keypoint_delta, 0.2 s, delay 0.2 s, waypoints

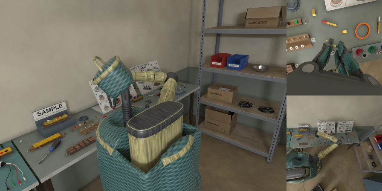R -265 591 1276, -8 98 20, 95 1 32, 15. Base. Camera 735, -2 39 92, 100 6 0

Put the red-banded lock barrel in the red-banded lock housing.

R550501521507501499498500498 B500500500
